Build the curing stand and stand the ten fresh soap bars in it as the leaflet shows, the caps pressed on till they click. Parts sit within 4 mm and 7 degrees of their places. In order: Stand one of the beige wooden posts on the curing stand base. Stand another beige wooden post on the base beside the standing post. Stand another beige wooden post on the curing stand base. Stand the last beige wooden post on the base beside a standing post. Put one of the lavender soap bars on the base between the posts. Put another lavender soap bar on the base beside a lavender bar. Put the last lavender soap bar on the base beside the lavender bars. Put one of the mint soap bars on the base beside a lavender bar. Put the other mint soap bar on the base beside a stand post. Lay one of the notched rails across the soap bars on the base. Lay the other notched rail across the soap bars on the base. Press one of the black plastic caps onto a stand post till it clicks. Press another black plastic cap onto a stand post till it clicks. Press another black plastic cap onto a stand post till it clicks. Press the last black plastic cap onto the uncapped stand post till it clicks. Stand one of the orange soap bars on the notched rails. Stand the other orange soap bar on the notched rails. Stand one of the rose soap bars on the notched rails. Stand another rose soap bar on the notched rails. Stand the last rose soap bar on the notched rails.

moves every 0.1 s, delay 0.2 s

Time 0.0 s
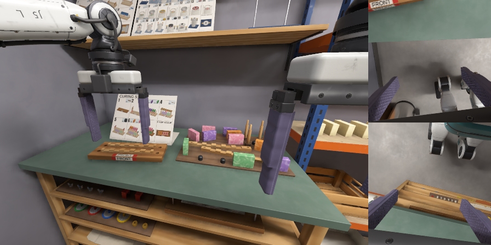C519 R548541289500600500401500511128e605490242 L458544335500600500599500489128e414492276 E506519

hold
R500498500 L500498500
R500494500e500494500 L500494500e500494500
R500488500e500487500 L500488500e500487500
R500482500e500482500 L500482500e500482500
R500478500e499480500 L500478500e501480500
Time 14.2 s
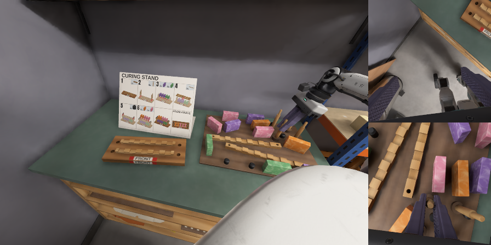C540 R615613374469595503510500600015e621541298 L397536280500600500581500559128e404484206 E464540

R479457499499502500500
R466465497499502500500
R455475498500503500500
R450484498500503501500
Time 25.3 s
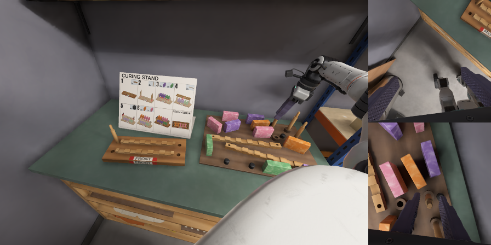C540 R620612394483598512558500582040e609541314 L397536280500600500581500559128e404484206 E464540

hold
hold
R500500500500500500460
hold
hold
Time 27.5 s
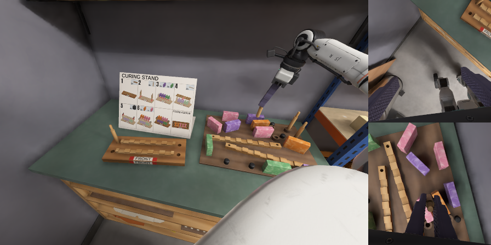C540 R587589386484598513558499582015e615539307 L397536280500600500581500559128e404484206 E464540

R448504489
R448503489
R448503489
R448503489500499501500
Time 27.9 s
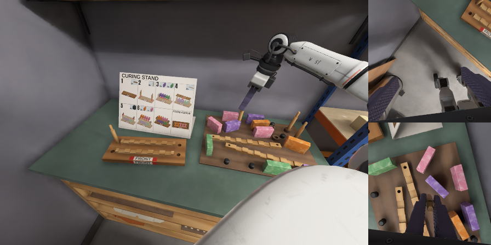C540 R563591381484598512558499582015e612539310 L397536280500600500581500559128e404484206 E464540

R448503489e481498519 Le500500499
R448503489
R448502490
R449504489499499500500
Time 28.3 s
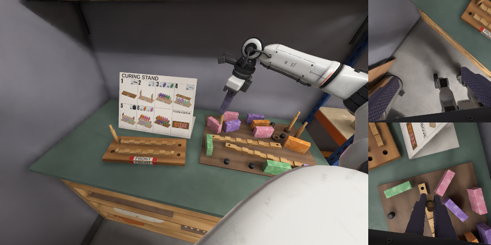C540 R540592376483598512557500582015e605539318 L397536280500600500581500559128e404484206 E464540

R448504490
R448504489
R448503489
R449503489
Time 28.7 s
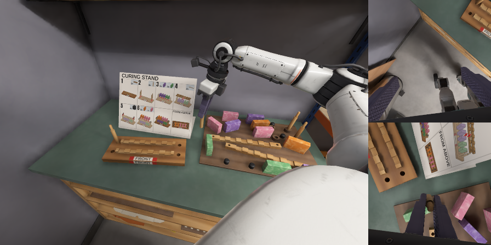C540 R517593371483598511556500583015e592540327 L397536280500600500581500559128e404484206 E464540

R449503489e462498515
R448503490e459498513
R447503489501499501500e457499511
R448503489e456498506
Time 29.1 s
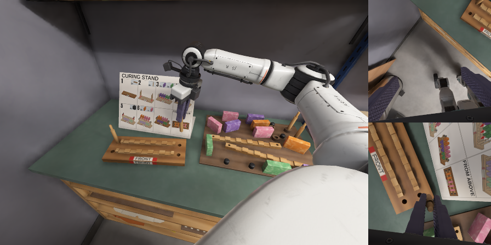C540 R494595366483598511556500583015e575540335 L397536280500600500581500559128e404484206 E464540

R448502490e454500505
R448502489e451501501
R448504489e453499497
R448503490
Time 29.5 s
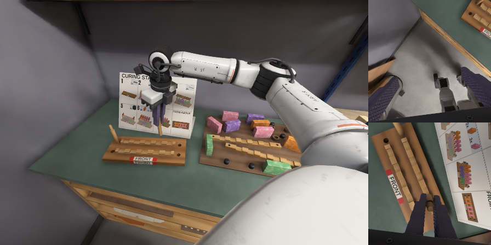C540 R470596362483598511556500583015e555540338 L397536280500600500581500559128e404484206 E464540

R449503489
R448502489
R448503490501499500500
R449504490
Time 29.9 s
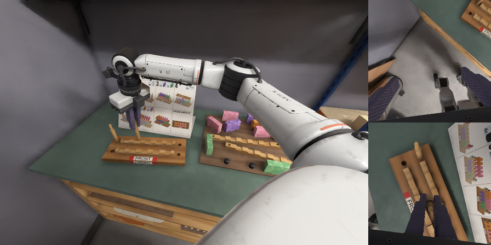C540 R447597356483598511556500583015e532538335 L397536280500600500581500559128e404484206 E464540

R452506491
R463511493
R477517496
R489518499
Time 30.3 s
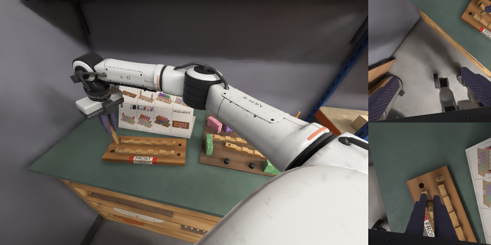C540 R425599352484598511555500583015e508538324 L397536280500600500581500559128e404484206 E464540

R497515500500500501500
R500508501
R500503501
hold
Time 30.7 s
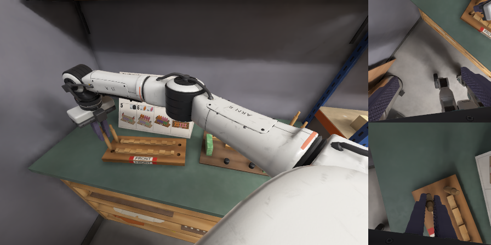C540 R419606350483598512555500583015e501542318 L397536280500600500581500559128e404484206 E464540

hold
R501504499
R501508498
R501509499500500501500
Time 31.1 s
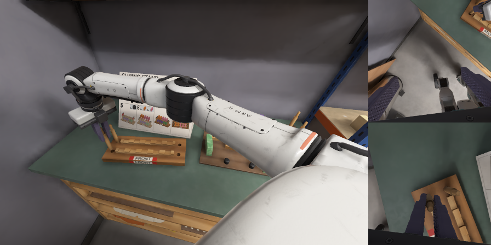C540 R419607351483598512555500583015e501542318 L397536280500600500581500559128e404484206 E464540

R501508500
R501509501
R500511500
R500511499
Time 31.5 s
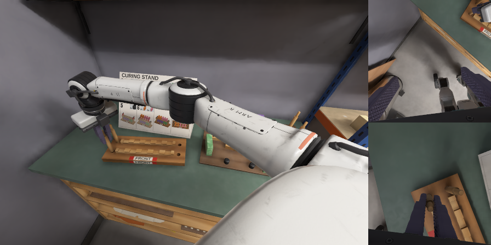C540 R419611350482598512555500583015e503544320 L397536280500600500581500559128e404484206 E464540

R500508500
hold
R500501500
hold
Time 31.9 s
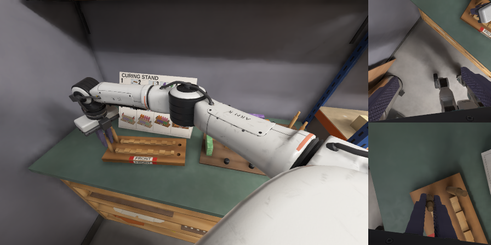C540 R419615350482598512555500583015e503546319 L397536280500600500581500559128e404484206 E464540

hold
R500500500500500500515
hold
hold
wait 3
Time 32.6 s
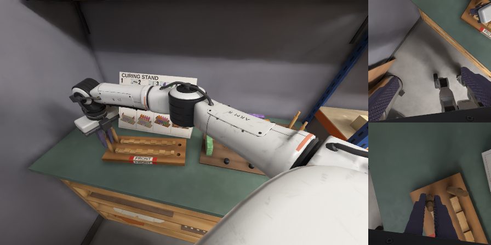C540 R419615350482598512555500583027e503546319 L397536280500600500581500559128e404484206 E464540

R500494500
R500482500
R502467500
R505456500
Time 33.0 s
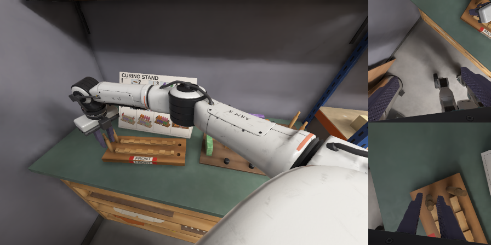C540 R419613350482598512555500583030e503546319 L397536280500600500581500559128e404484206 E464540

R515454501499500499510
R528459502
R540469504499500499500
R549479505499500498500
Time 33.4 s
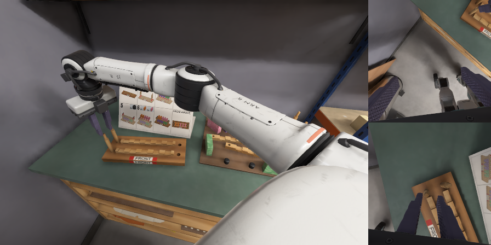C540 R424595351482598512555500583030e506537323 L397536280500600500581500559128e404484207 E464540

R553489504498500498500
R554495504
R555499504498501498500
R555502504
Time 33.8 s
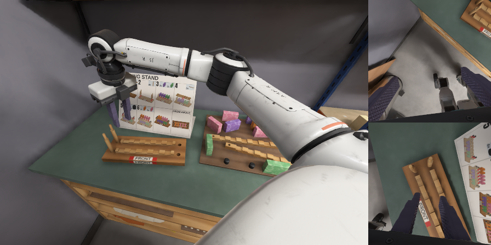C540 R445586352483598511555500584040e526533333 L397536280500600500581500559128e404484206 E464540

R555504504498500498500
R556505505498500497500
R555505505
R555505504498500498500
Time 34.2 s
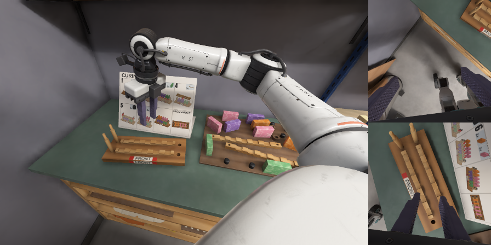C540 R469587355485598510556500583040e549535338 L397536280500600500581500559128e404484206 E464540

R555504504
R554503505499500498500
R554504504499501497500
R554504504498501498500
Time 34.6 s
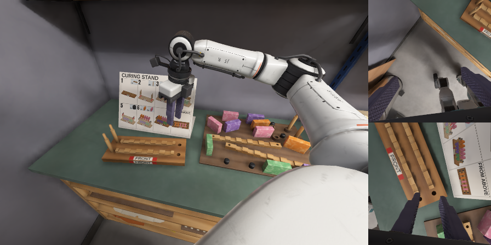C540 R493588357487599508556500583040e571537336 L397536280500600500581500559128e404484206 E464540

R554504504498500498500
R555503505499500498500
R554503505499500498500
R554504504499500498500
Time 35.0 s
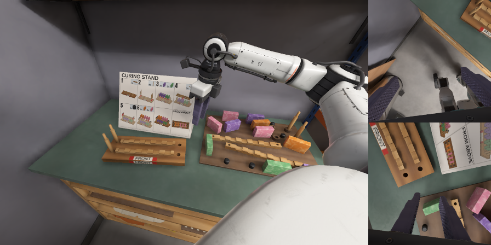C540 R518590359490599507556500583040e590538328 L397536280500600500581500559128e404484206 E464540

R554504504499501498500
R554503505499501498500
R554503505499500498500
R554503505499500498500
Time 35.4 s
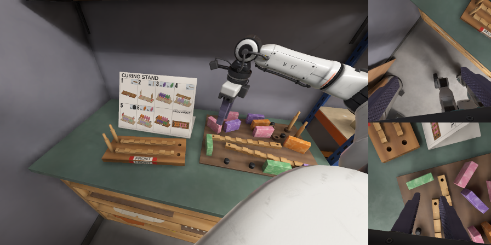C540 R542591361492600506557500582040e606539317 L397536280500600500581500559128e404484206 E464540

R554503505
R554503504499501498500
R554503504
R553503505499500498500
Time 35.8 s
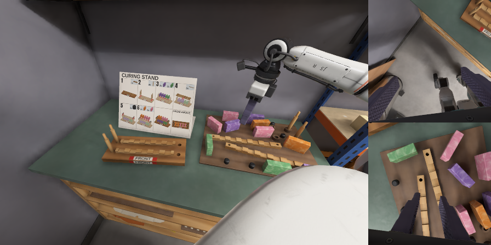C540 R566593363494600504557500582040e617539305 L397536280500600500581500559128e404484206 E464540

R553503505499500498500e509502486
R554504504499501498500e507502487
R554503505499501498500e505500490
R555503505e504501493
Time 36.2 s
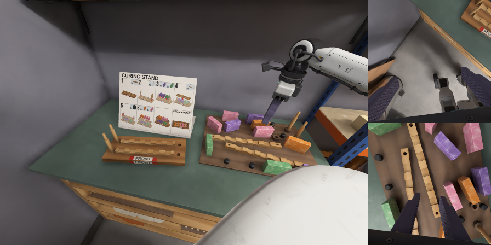C540 R590594365496600503557500582040e622538296 L397536280500600500581500559128e404484206 E464540

R554503504499500498500
R554503504
R551503505500500498500
R545503505500500498500
